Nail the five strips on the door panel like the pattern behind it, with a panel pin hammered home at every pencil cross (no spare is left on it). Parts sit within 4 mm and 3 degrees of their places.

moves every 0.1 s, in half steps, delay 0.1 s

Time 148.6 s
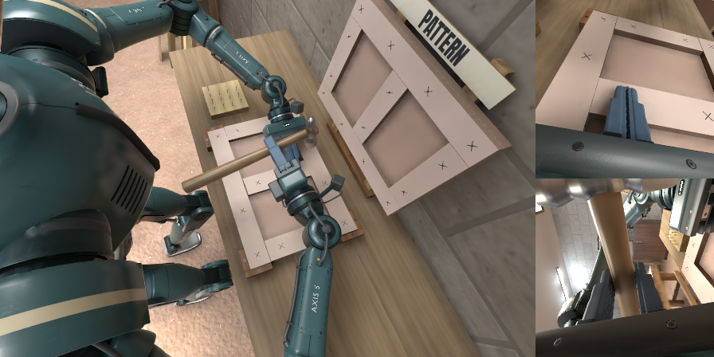C564 R511623327460505591514599500023e512614204 L531650330530544415406500466001e455599413

R509404491516502512500
R563412513518498501500
R616510536504500501500
R629562546495500503500e534516586
R577540529
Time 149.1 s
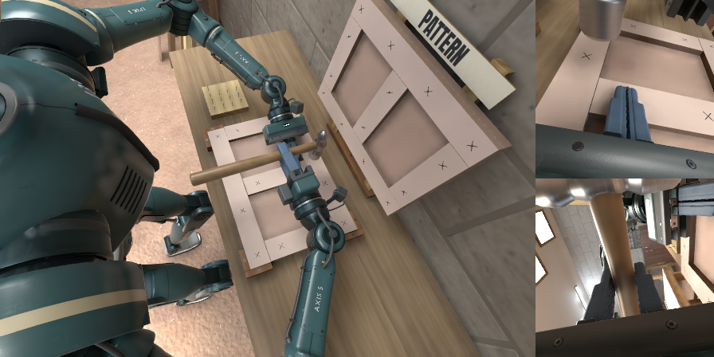C564 R527622331462499593501600501023e516615214 L531650330530544415406500466001e455599413

R523512509
hold
hold
hold
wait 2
R500500500
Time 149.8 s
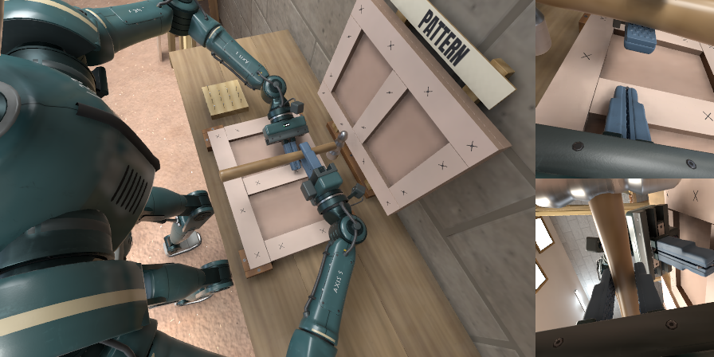C564 R533626333463500593501600500023e517615216 L531650330530544415406499466001e455599413

hold
hold
R494492499503500496500
R461456488510498485500
R427416476518494472500
R409396469523492467500
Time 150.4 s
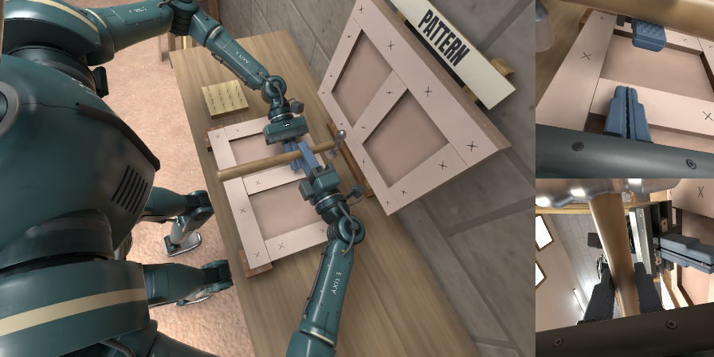C564 R527620331462499592507600505023e516614211 L531650330530544415406499466001e455599413

R411426469516492472500
R434578479481506507500
R461698488452518538500
R492552497490504511500
R516352504537484469500e521478511
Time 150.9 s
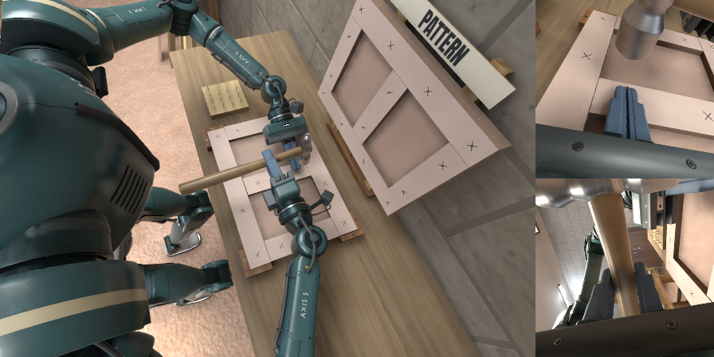C564 R510632325465508593505600493023e510615203 L531650330530544415406499466001e455598413

R506454503510494487500e514482504
R486644496464514529500
R490580486479514535500
R514406488516504512500
R567410511518500501500
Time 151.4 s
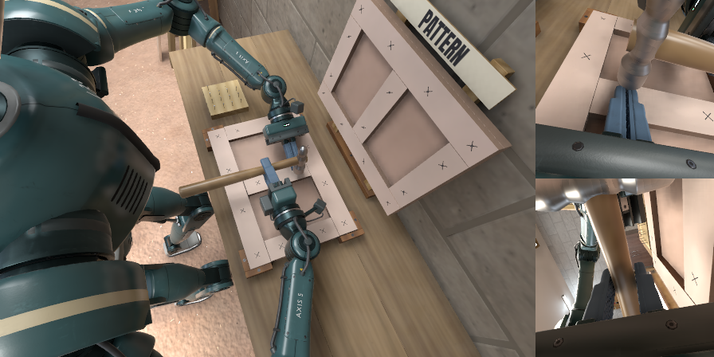C564 R511626325466503594501600497023e510613201 L531650330530544415406499466001e455599412

R614510540506498501500
R626560550497500504500
R576540533496502501500
hold
R500502500
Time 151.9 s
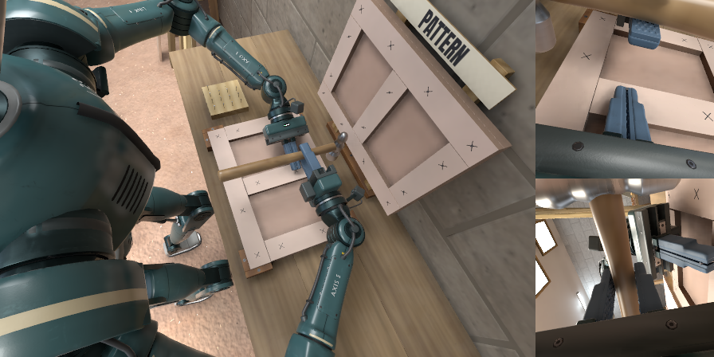C564 R533626333465500594500600500023e516616216 L531650330530544415406499466001e455598412

hold
hold
L500500500500500500500
hold
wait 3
L500500500500500500512
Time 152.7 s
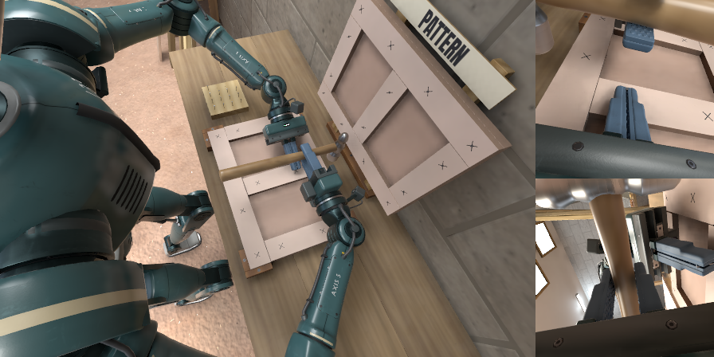C564 R533626332465500594500600500023e516616215 L531650330530544415406499466001e455599413

hold
hold
hold
L497498510
L488494529502500500500
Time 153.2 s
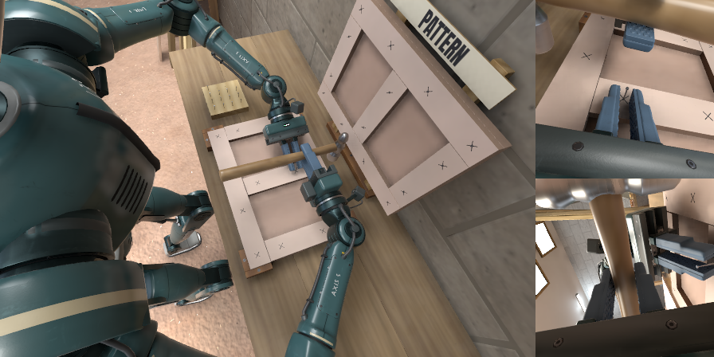C564 R533626332465500594500600500023e516616215 L531650332530544415406499466013e455598413

R492496499 L474480541496500499500
R476494497 L455458532485500494500
R457490492 L441440518475500490500
R439488489 L437434505469500490500
R433486487 L444440496471500490500
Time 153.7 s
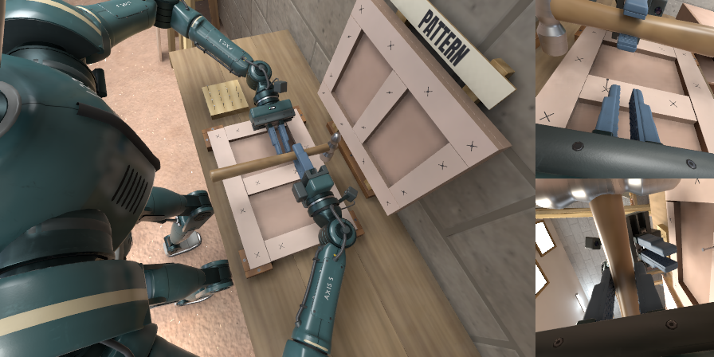C564 R525624331466500594500600500023e514616210 L519638338532528410406499466013e438599420

R431486486 L456454496477502493500
R439486487502498498500 L472470496484502496500
R453490491 L488488498
R471494494
hold
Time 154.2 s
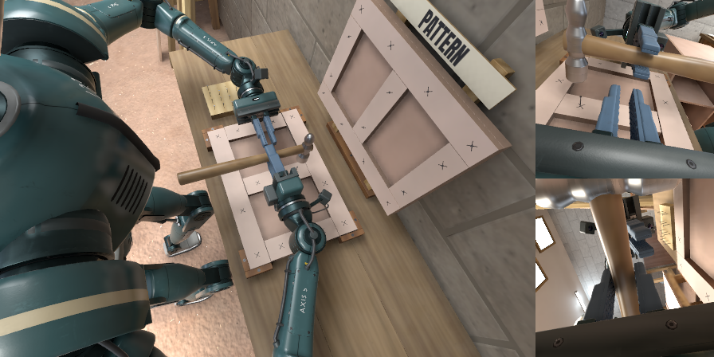C564 R511622328465500594500600500023e511615204 L513632337533517407406499467013e431601421

hold
R500500500
hold
R505468497512496490500
R518404490537486467500
R513446492530488474500
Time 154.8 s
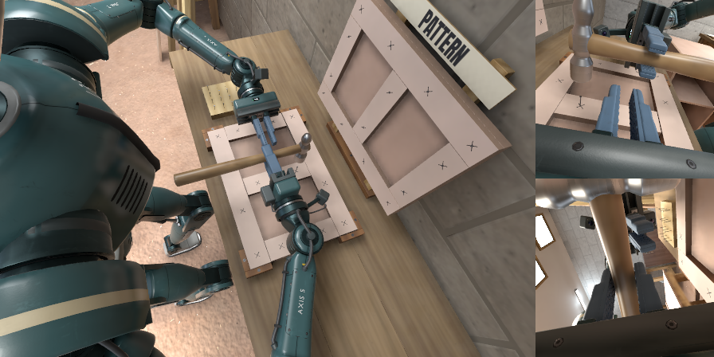C564 R511617327462496593505600507023e511616205 L513632337533516407406499467013e431601421

R487622504479508517500
R479654507466514529500
R505446495516494488500e508492503
R517370494532488470500
R491552505485504508500
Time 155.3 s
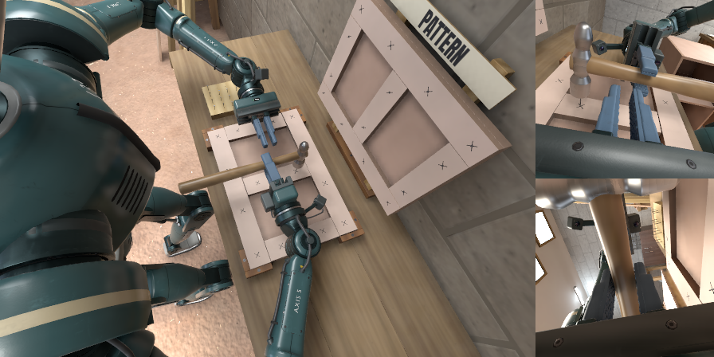C564 R513616327459491591511598515023e511617206 L513632337533517407406499467013e431601421

R479636505468512528500
R505452495516496490500
R517370494532488470500
R490554503485504508500
R481636505468512528500
